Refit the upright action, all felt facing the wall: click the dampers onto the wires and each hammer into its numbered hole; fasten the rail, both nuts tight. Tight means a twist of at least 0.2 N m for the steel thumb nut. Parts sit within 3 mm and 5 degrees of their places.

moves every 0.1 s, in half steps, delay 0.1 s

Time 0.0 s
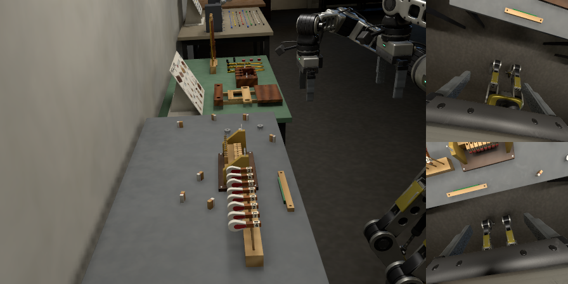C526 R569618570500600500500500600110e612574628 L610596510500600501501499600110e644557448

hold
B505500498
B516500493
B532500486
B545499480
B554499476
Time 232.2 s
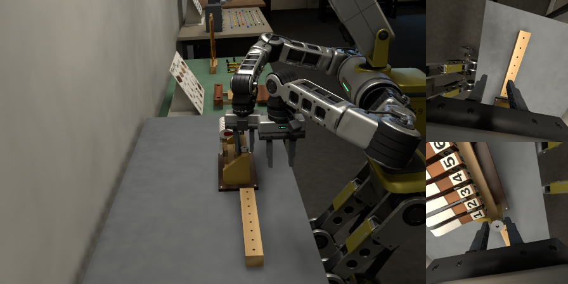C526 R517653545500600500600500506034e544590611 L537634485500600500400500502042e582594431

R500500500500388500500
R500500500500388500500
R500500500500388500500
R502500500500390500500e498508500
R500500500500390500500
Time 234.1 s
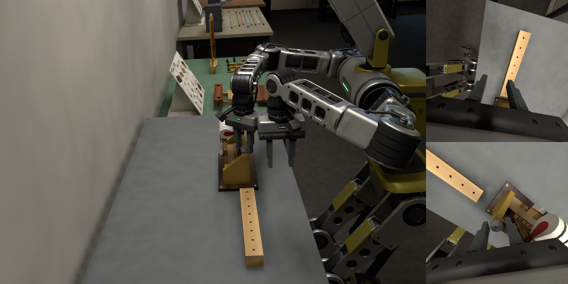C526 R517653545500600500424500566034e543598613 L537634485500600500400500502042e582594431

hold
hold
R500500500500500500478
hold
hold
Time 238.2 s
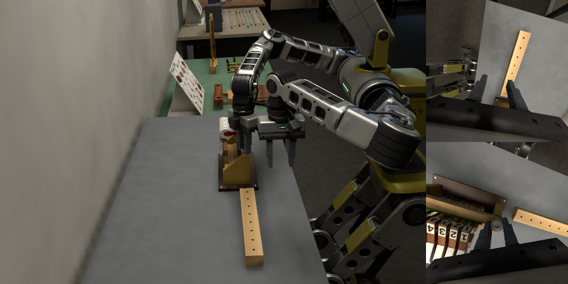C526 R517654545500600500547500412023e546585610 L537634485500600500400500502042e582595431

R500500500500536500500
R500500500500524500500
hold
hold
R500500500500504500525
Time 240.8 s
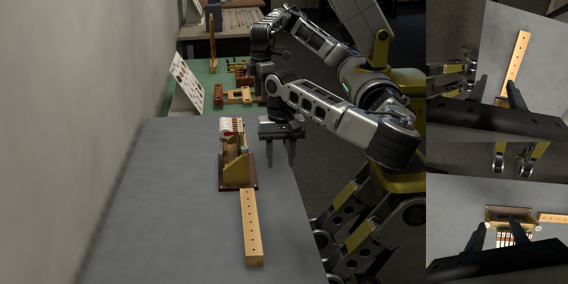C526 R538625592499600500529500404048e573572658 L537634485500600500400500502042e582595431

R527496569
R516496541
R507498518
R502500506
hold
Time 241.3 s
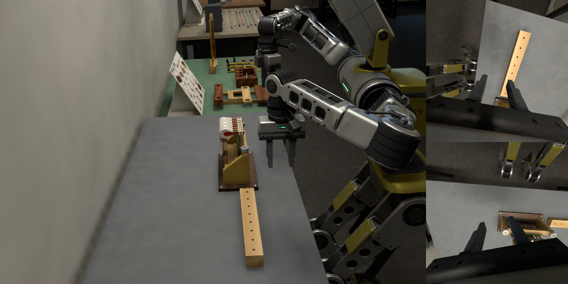C526 R543624605500600500529500404048e580576666 L537634485500600500400500502042e582595431

hold
hold
hold
hold
hold
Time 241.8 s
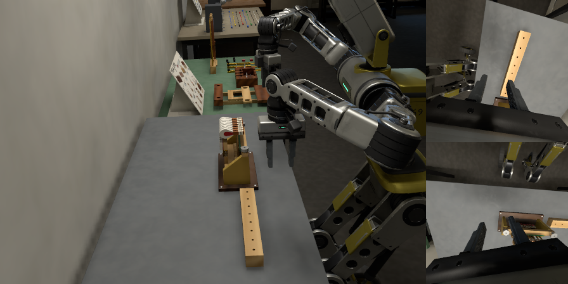C526 R543624605500600500529500404048e580576666 L537634485500600500400500502042e582595431

hold
hold
hold
hold
hold
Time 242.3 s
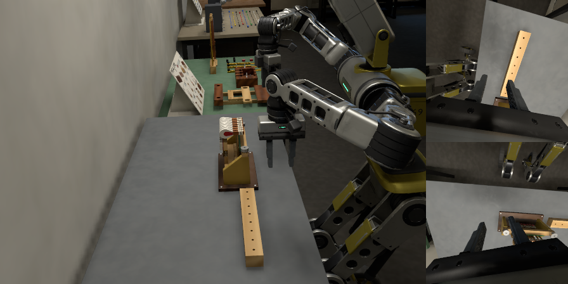C526 R543624605500600500529500404048e580576666 L537634485500600500400500502042e582595431

done
